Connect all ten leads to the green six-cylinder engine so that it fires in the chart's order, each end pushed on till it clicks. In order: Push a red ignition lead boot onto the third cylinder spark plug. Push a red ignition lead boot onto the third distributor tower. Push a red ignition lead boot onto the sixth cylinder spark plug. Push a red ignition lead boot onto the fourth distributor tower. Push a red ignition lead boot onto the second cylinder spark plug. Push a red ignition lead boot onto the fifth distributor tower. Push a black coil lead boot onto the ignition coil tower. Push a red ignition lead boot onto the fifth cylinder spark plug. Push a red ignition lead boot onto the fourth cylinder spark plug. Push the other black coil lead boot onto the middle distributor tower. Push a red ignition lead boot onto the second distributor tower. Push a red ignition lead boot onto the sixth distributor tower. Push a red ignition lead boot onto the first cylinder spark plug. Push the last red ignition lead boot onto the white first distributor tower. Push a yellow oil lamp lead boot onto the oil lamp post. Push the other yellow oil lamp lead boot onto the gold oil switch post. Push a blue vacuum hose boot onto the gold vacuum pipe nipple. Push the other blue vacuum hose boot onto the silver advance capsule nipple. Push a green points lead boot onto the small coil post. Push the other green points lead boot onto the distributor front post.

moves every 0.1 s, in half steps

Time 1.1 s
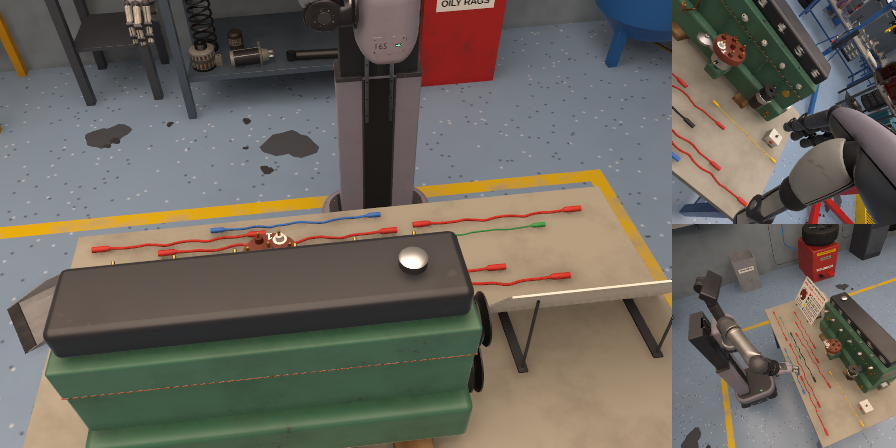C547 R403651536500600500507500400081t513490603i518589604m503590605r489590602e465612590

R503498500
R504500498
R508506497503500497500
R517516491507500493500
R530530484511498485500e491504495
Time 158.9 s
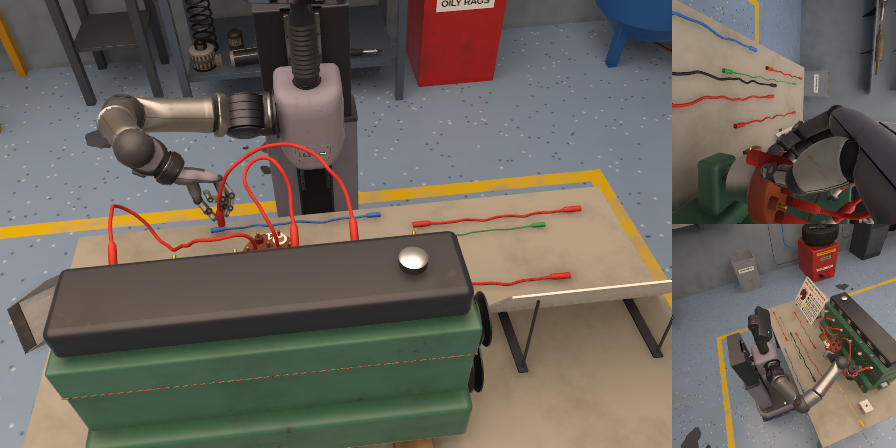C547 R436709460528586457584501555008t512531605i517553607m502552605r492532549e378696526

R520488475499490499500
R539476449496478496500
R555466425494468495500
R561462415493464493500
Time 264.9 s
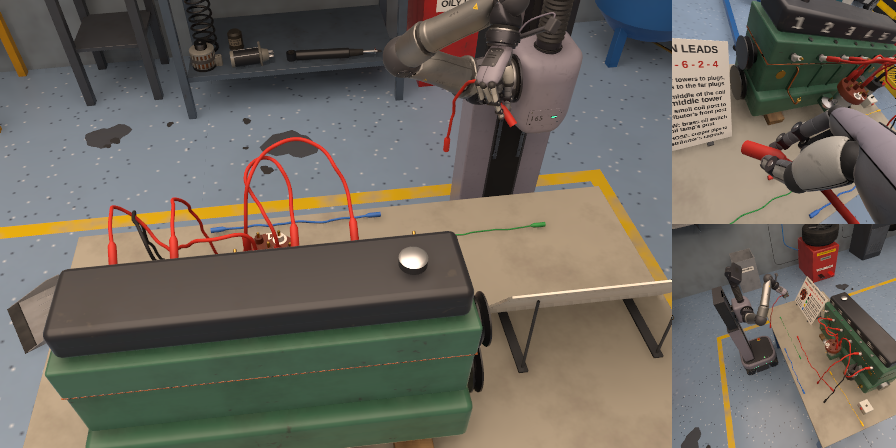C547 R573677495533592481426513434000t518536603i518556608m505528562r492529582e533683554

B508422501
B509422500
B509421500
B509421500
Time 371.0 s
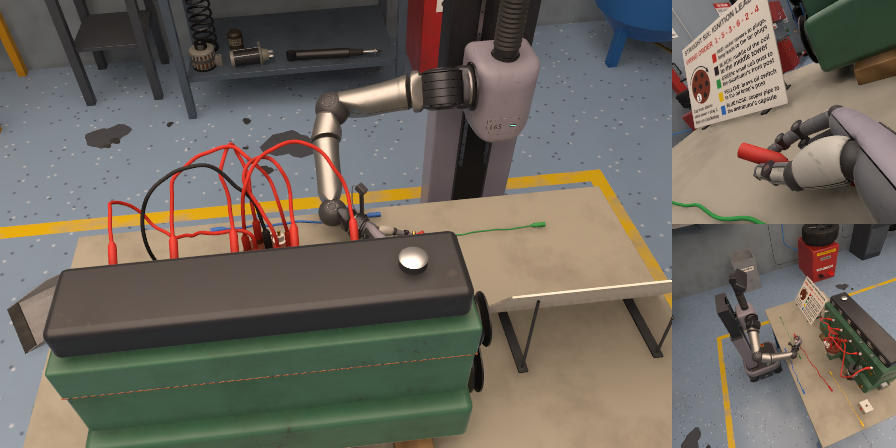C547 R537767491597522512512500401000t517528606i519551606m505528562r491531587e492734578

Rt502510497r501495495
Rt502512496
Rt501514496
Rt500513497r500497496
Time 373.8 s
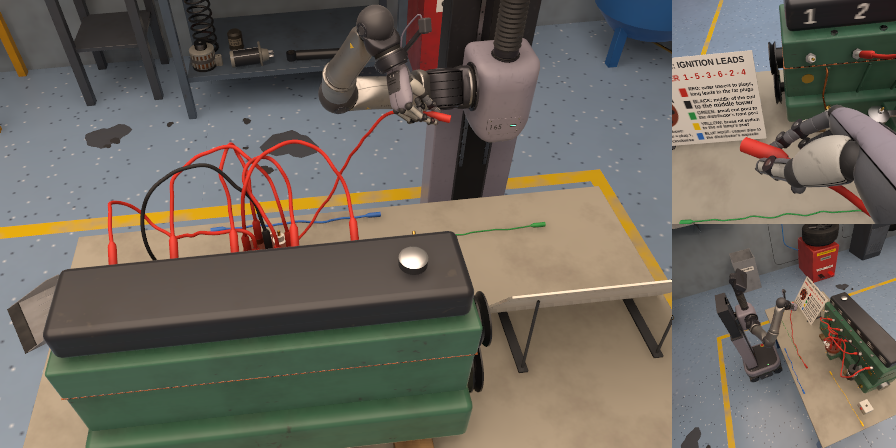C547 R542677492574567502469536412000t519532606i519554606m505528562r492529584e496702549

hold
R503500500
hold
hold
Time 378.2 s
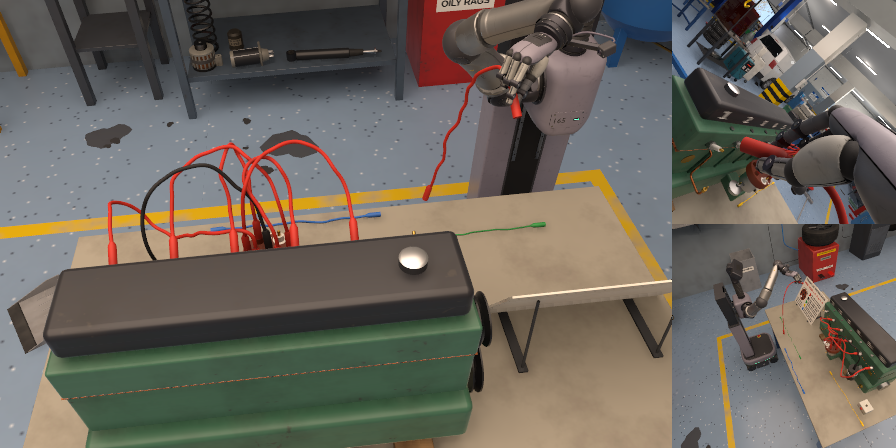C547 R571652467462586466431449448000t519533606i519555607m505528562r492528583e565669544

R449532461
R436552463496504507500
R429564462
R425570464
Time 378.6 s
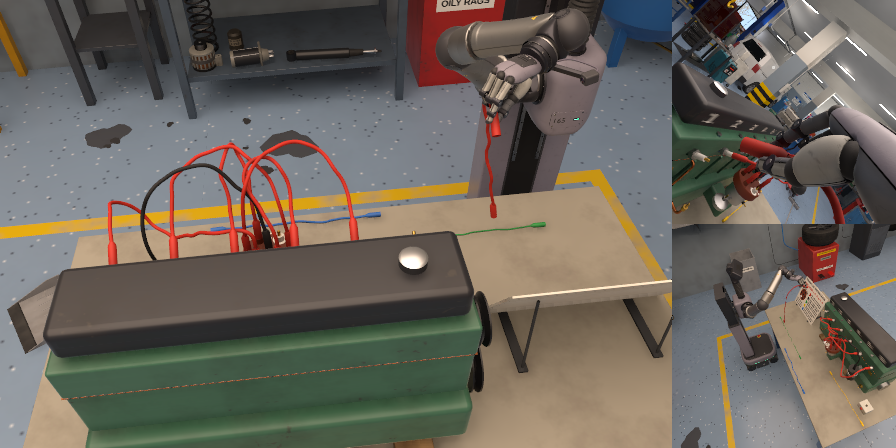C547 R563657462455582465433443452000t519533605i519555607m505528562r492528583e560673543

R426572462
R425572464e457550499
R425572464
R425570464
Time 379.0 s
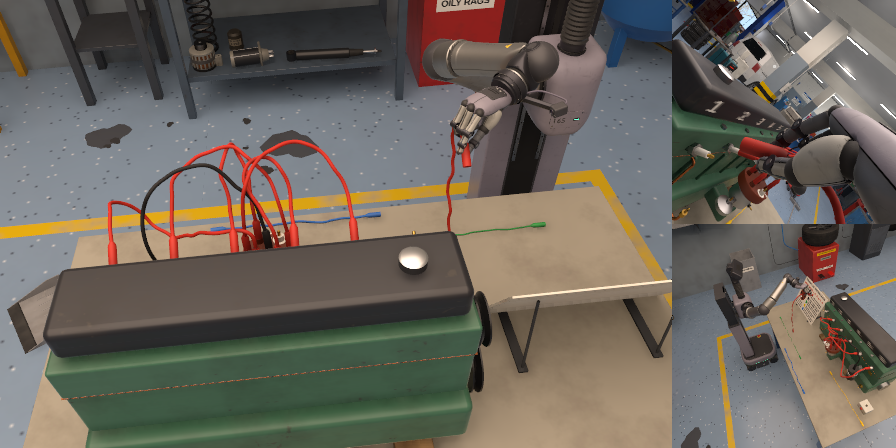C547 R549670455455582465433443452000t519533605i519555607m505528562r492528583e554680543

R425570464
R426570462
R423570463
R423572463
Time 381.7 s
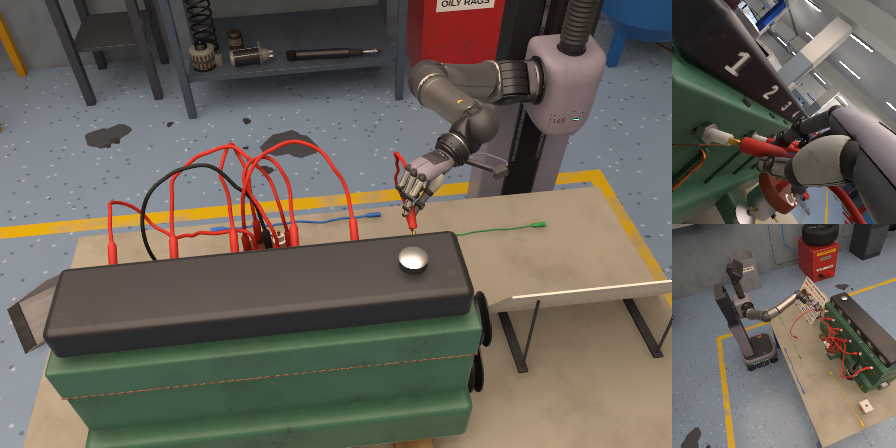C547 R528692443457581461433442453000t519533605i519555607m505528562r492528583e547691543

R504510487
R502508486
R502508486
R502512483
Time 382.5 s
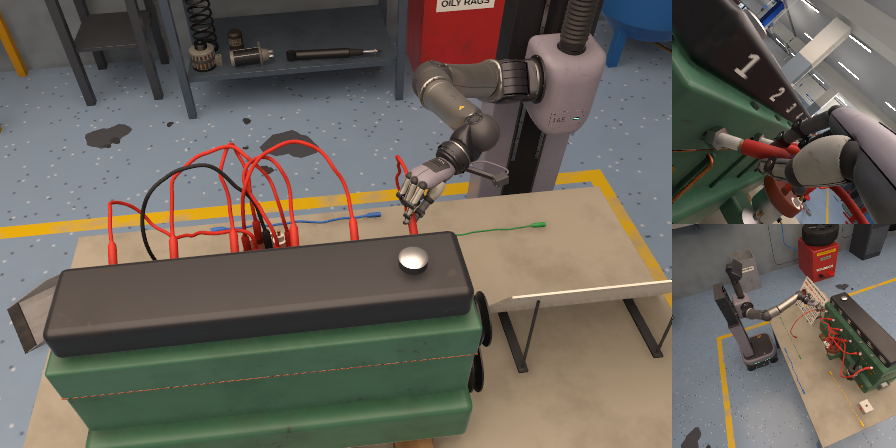C547 R528694440456581461434442454000t517533606i519555607m505528561r492527583e549691540

R504522471
R503524470
hold
hold
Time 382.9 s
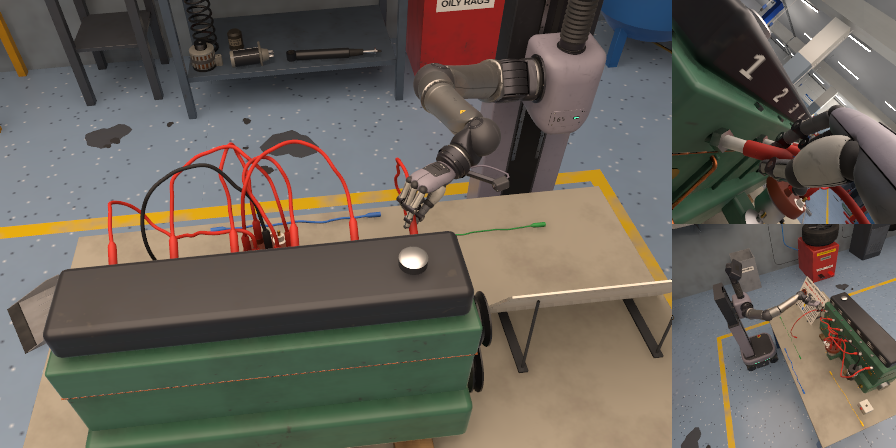C547 R528695438456581460433441454000t516533605i519553606m505528561r492527582e550692538

R503518479
hold
hold
hold
R505514486
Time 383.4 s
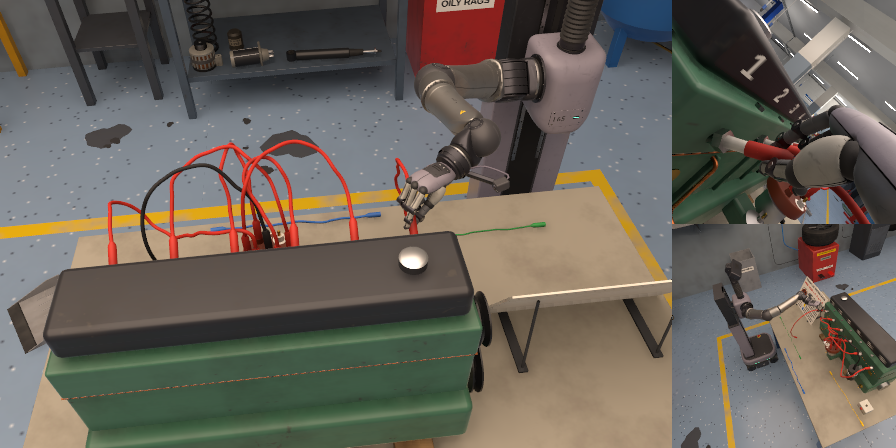C547 R528695438456581460433441454000t515533605i519553606m505528561r492527582e550692538

R504508493
R503504497
R504500501
R503498506
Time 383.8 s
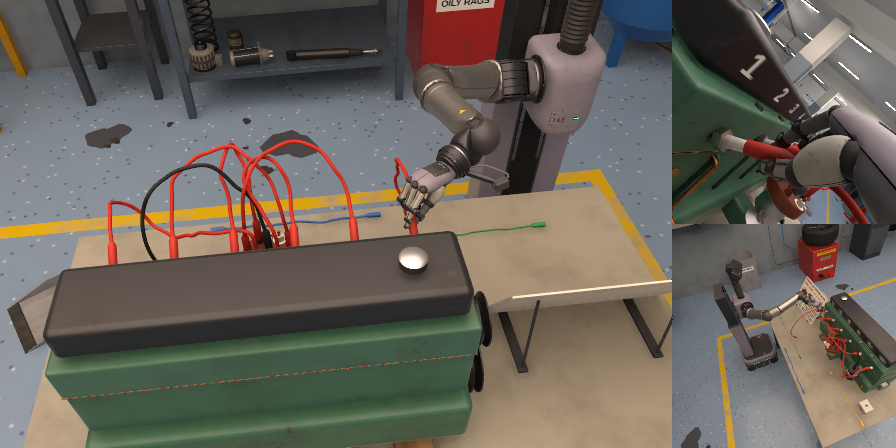C547 R528695438456581461434442453000t516533605i519554606m505528561r492527582e549692539

R505494510
hold
hold
hold
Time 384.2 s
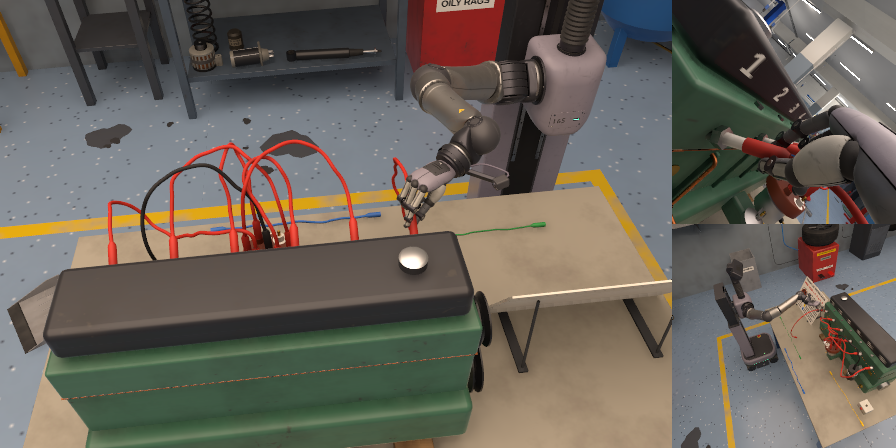C547 R528695439456581461434442453000t518534605i519555607m505528561r492527582e548692540

hold
hold
hold
Rt502492500i500505500r500505505
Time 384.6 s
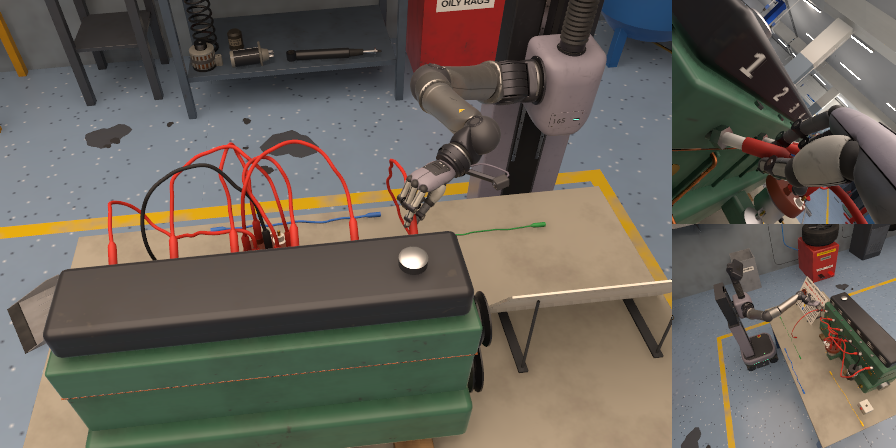C547 R528695439456581461434442453000t518534605i519555607m505528561r492527582e548692540

R503494506t506493500i500504500
Rt508493500i500504500r499505505
Rt503489500i500504500r499506505
Rt497491500i500502500r499506505
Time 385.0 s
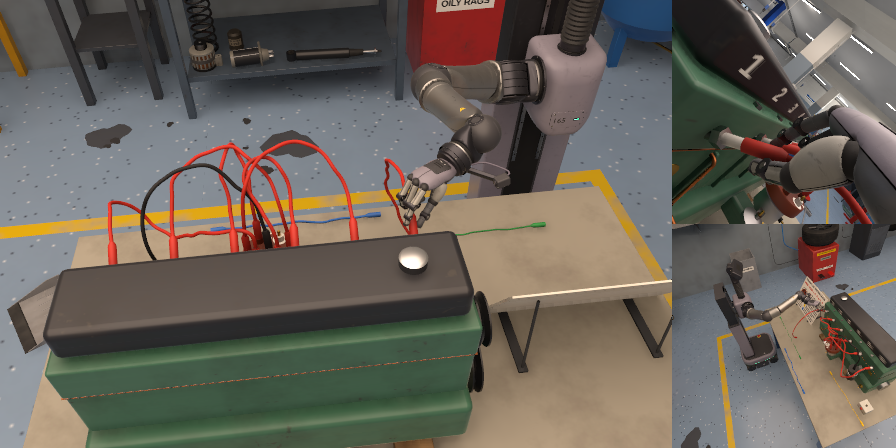C547 R528695440456581461434442453006t524526605i519559607m505529563r491533588e548692540

Rt494492499i499502499r500506505
Rt495495499r500506504
Rt497497499r500507504
Rr499507504
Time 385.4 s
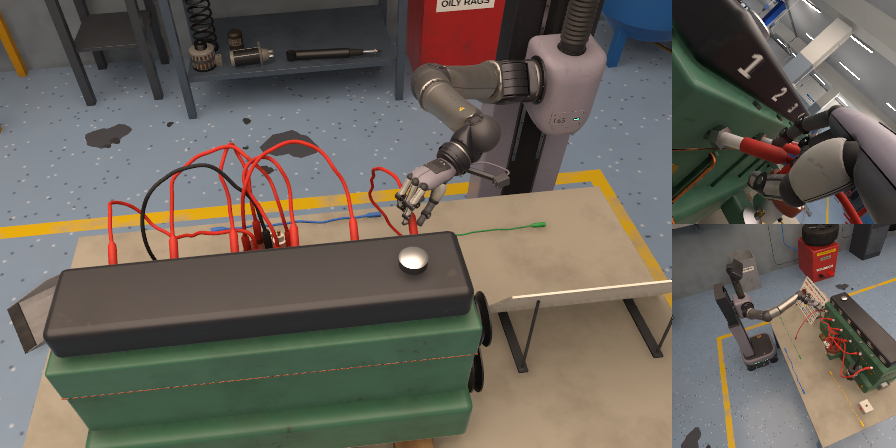C547 R528695440456581461434442453015t518517605i518561606m505529563r491541594e548692540

Rr499507504
Rt499500500r499507503
Rr500507503
Rr500508503
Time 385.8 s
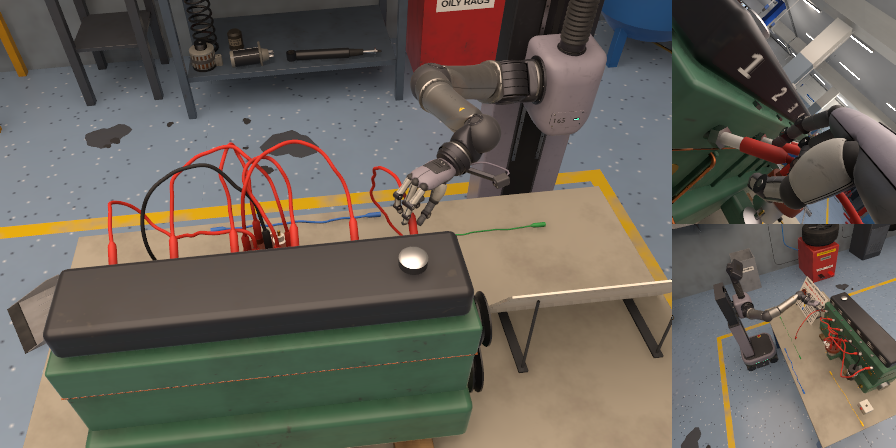C547 R528695440456581461434442453015t517517604i518561606m505529563r490549599e548692540

Rr500508503
Rr499508502
Rr499507501
hold
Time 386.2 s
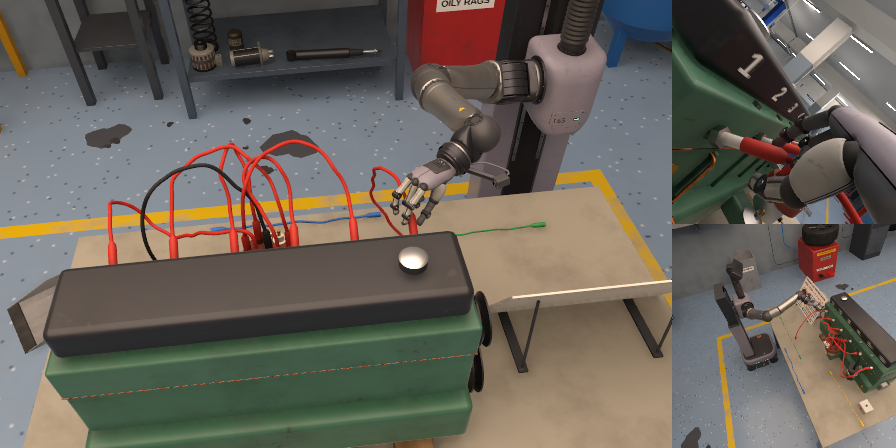C547 R528695440456581461434442453015t517517604i518561606m505529563r490559602e548692540

R500498503
hold
hold
hold
hold
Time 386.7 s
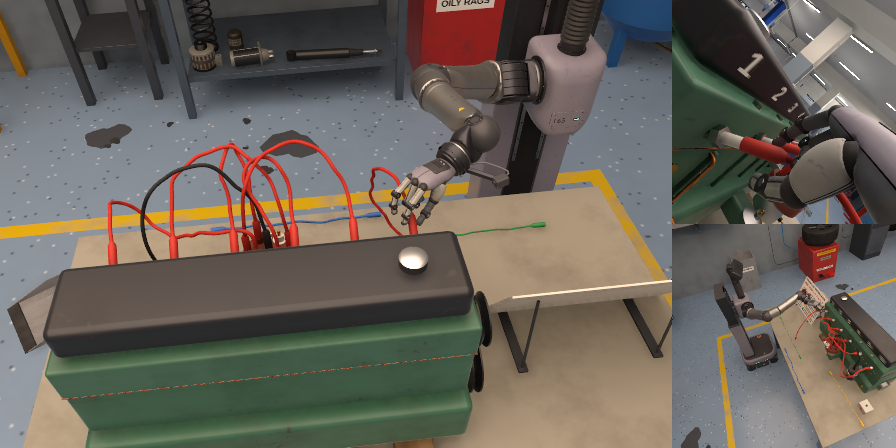C547 R528695440456581461434442453015t517517604i518561606m505529563r489561602e548692541

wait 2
R503496503
R506492503
R514484502
R523474502
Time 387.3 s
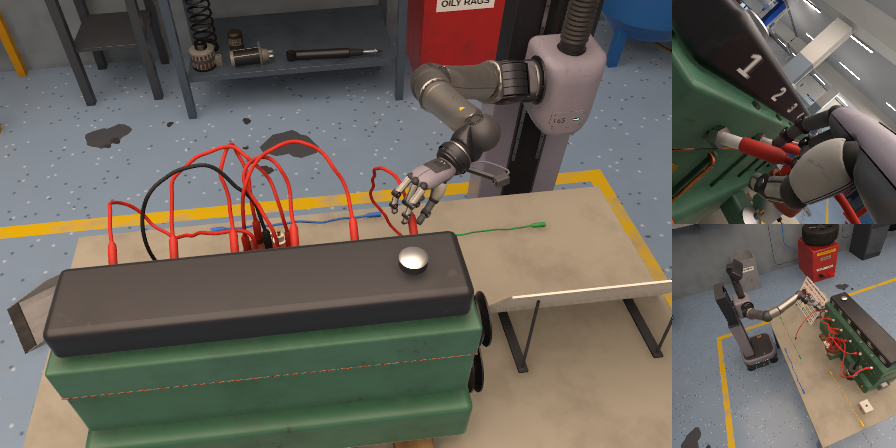C547 R528694440456581461434442453015t517517604i518561606m505529563r489561602e548692541

R536458503
R543450504
R536456505
hold
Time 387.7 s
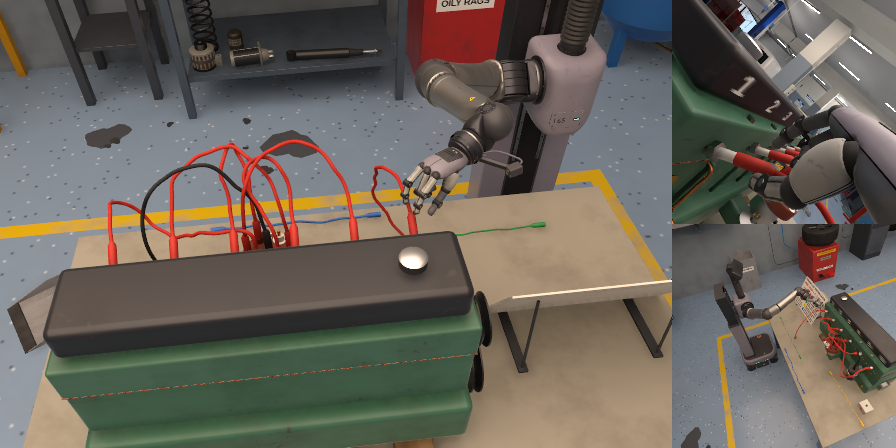C547 R534688440456581461434442453015t517517604i518561606m505529563r489561602e551688539

hold
hold
hold
hold
hold
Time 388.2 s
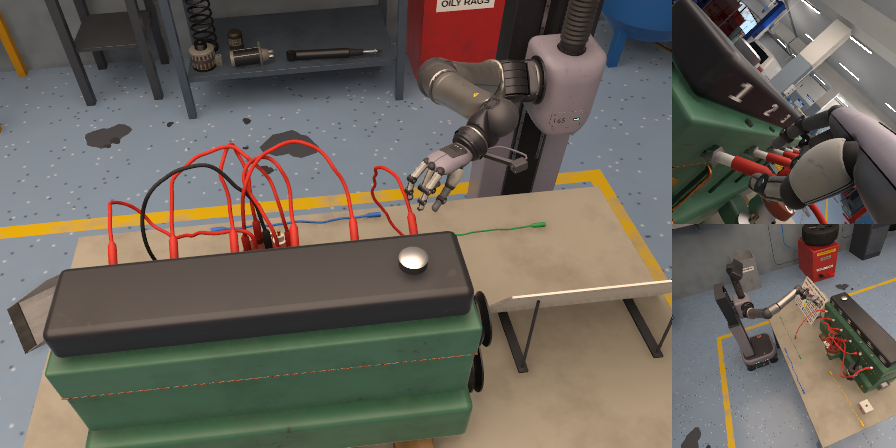C547 R535687440457581461434442453015t517517604i518561606m505529563r489561602e552688539

R496500543505494494500t495503500i502497500m500515533r502474479
R491508584514488488500m500524539r502473456
R487526612519482482500m501526532r502479458e425552583
R488550617519480479500t499501500m501521514r501496478
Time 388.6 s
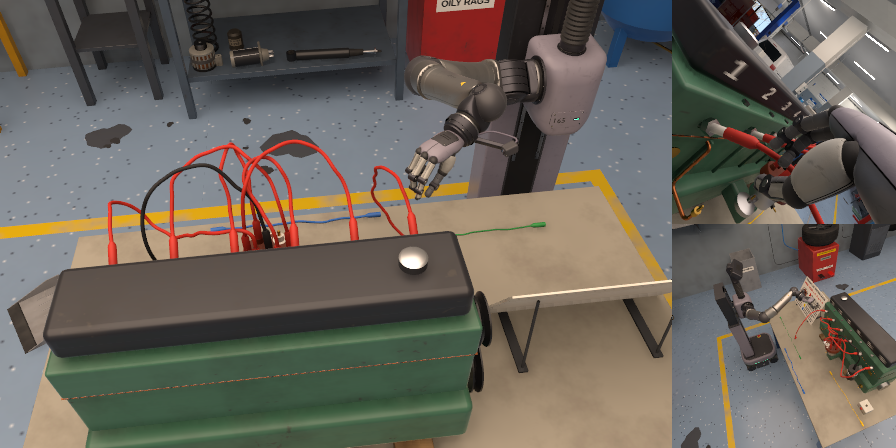C547 R533689452464586464433449446022t513520604i520559606m505551601r491534560e545690546

R491580602520478478500r500499494
R494604589520478478500r500500497
R495618582520476478500m500502501
R495626580520476478500
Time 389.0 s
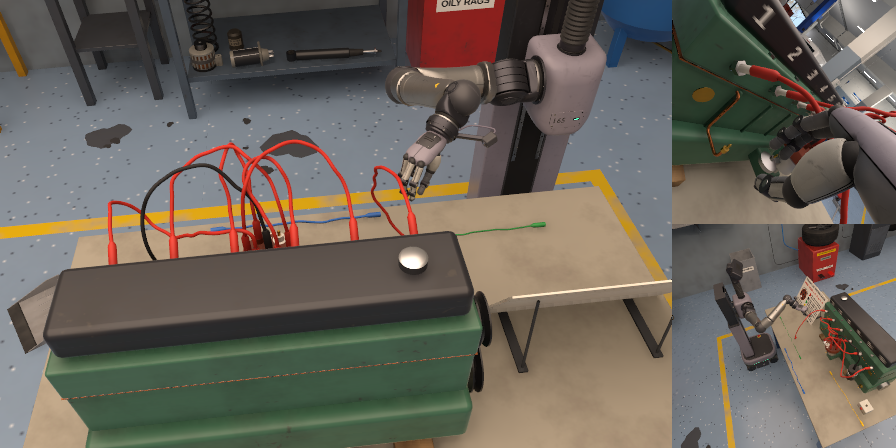C547 R532705466478593469436462433026t513520604i520558606m505558605r491534556e536704558

R497628578519476476500
R495628577517476478500
R495628577516476477500
R495626577516476477500
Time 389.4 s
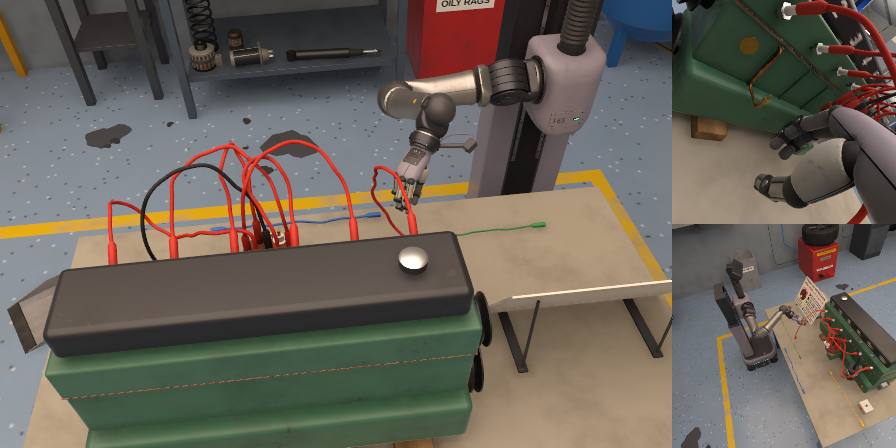C547 R532725478493597476441476423026t513520604i520558606m505559605r491534556e532721570

R495626577514478475500
R496626575514476475500
R494628575514476475500
R495622571513478477500
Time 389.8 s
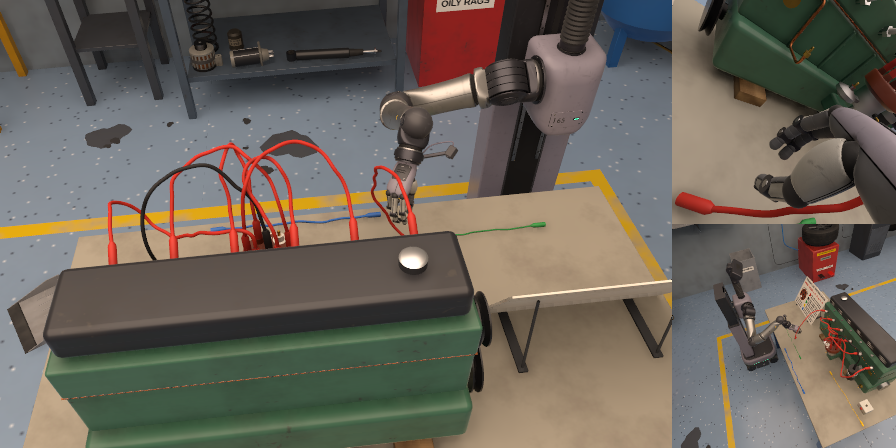C547 R531745490509598483450490414026t513520604i520558606m505559605r491534556e534738582

R497588554509484484500
R499550531
hold
hold
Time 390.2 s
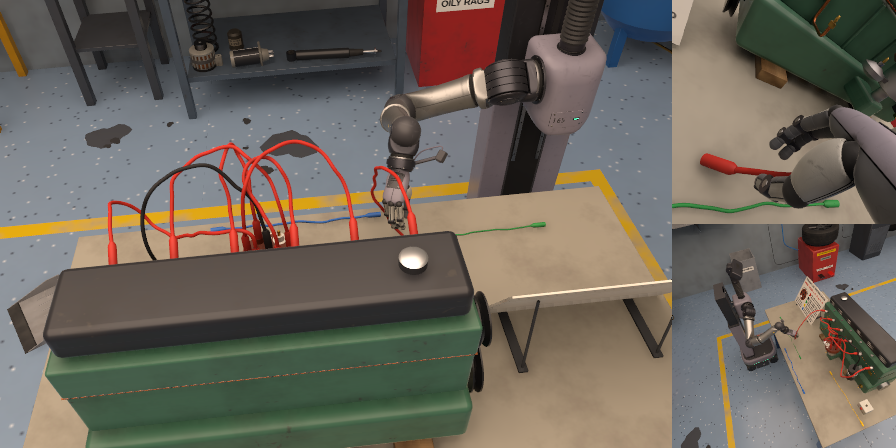C547 R531753495515598487454495411026t513520604i520558606m505559605r491534556e537745589

R500500500501500499500
hold
hold
R514516494499498501500t500498500i500503500m500502500
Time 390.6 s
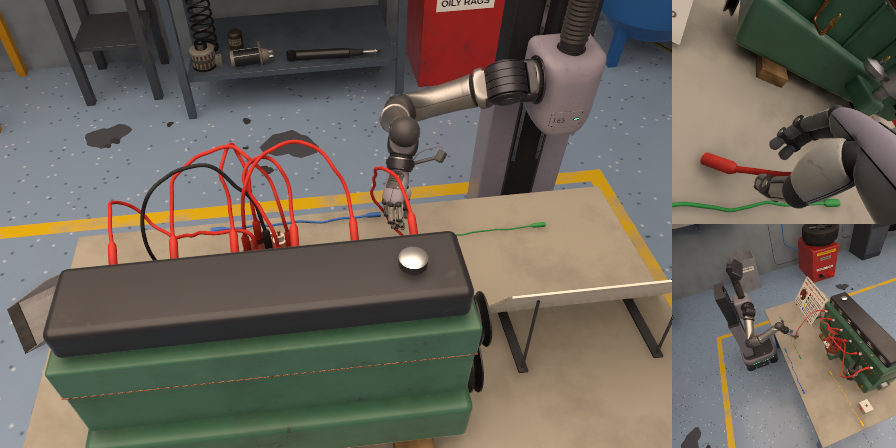C547 R531754495515598487454495411026t513520604i520558606m505559605r491534556e537745589

R526532489499494504500
R538546486497492506500t500498500m500502500e507514507
R540550483496490507500e507516507
R537550483496492507500
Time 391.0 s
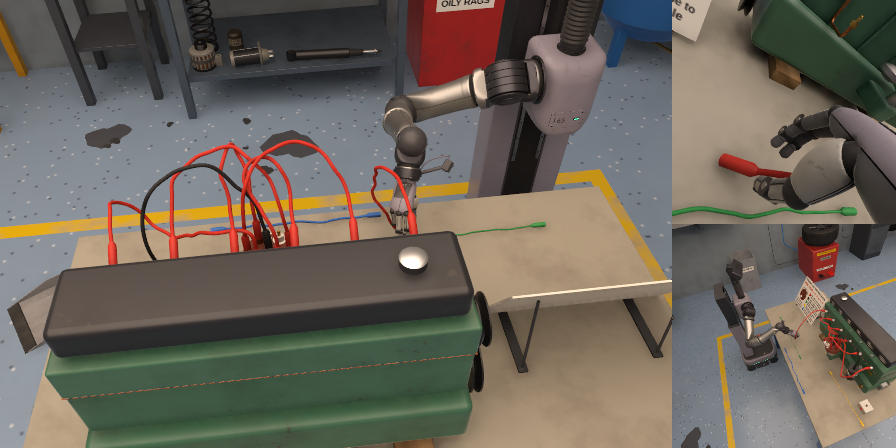C547 R536760493513598486458493410030t512518604i520561606m505561605r491534556e538746590

R532548486497492506500
R519542491
R510536495499498501500
R501532499
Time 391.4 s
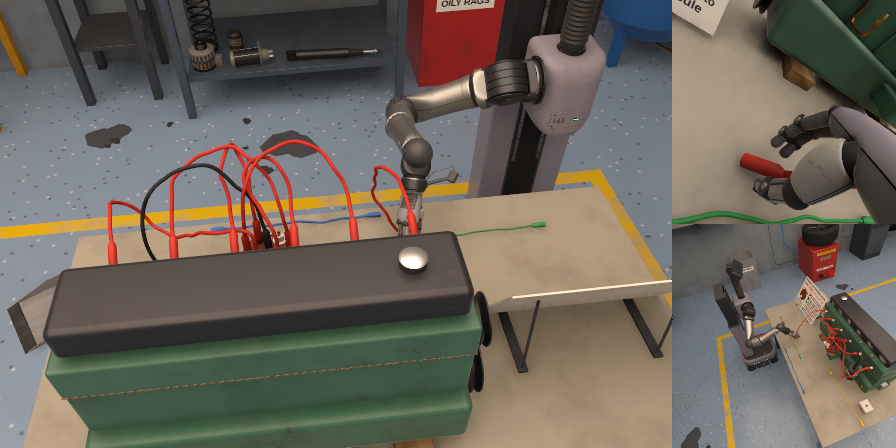C547 R539766492511598486460491409030t512518604i520561606m505561605r491534556e539747591

R497528500
R497520500
hold
R500504500
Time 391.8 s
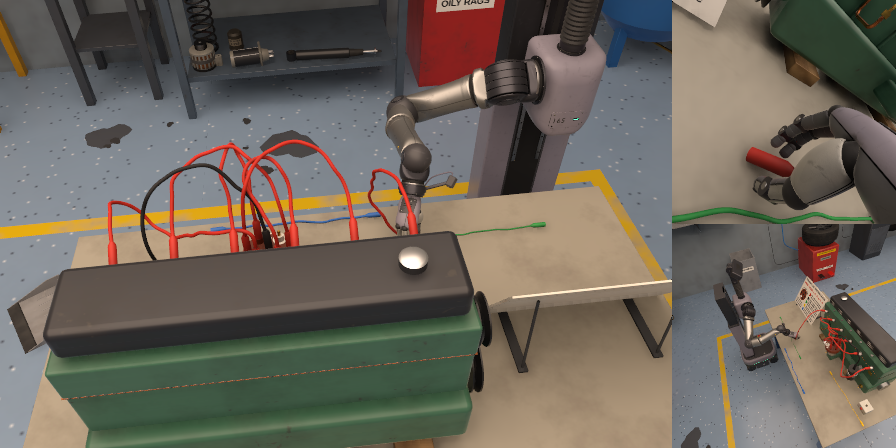C547 R538770491511598485460491409030t512518604i520561606m505561605r491534556e539748592

R500500500
hold
hold
hold
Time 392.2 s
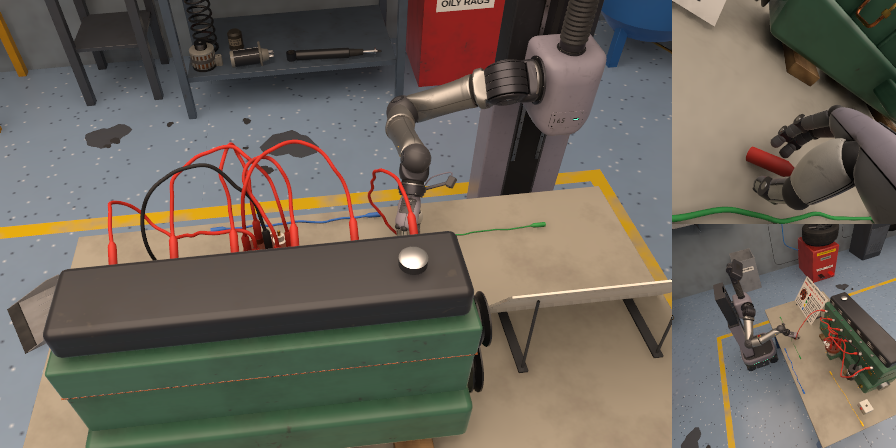C547 R538770492511598485460491409030t512518604i520561606m505561605r491534556e539748592

hold
R501498499
hold
hold
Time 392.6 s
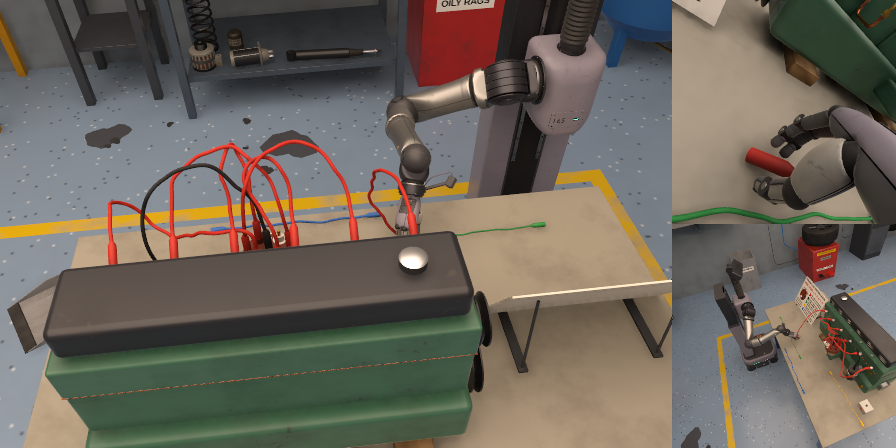C547 R538770491511598485460491409030t512518604i520561606m505561605r491534556e539748592

R501500499
R500500497504502493500
R496502499509504481500
R494502497513506477500
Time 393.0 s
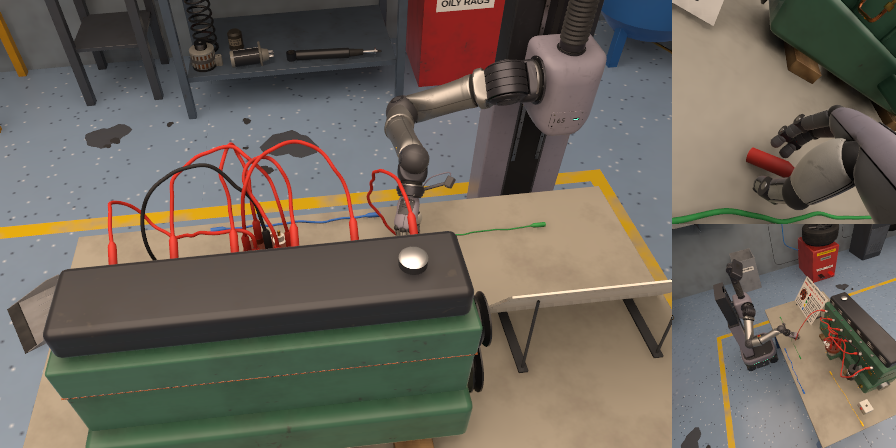C547 R538770491516598488459495409030t512518604i520561606m505561605r491534556e539748591

hold
R499500499507502490500
hold
hold
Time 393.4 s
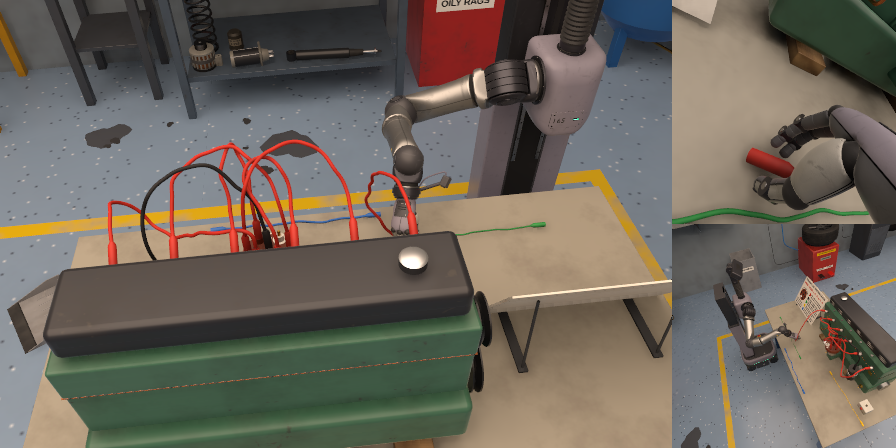C547 R537771491522597491457501410030t512518604i520561606m505561605r491534556e538746589

hold
hold
R500498503490494499500
R499500504481488497500e519532523
R496502507473484494500
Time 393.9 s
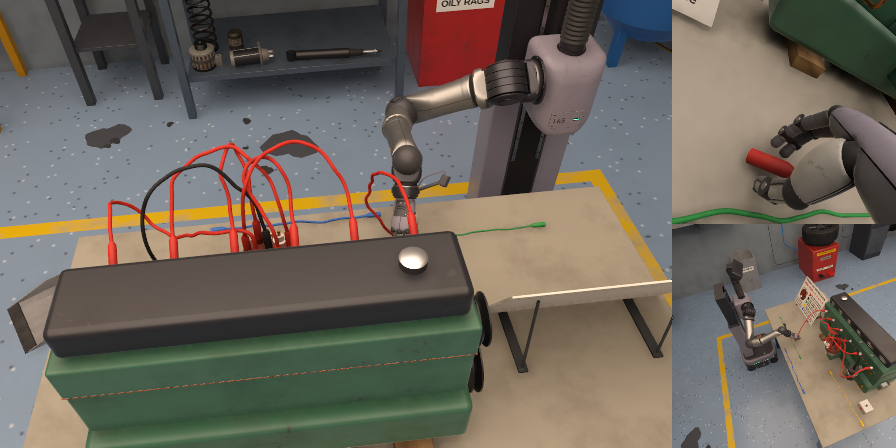C547 R537771491523597488459498409030t512518604i520561606m505561605r491534556e539748591

R495502506471482493500
R496500504478486494500
hold
hold
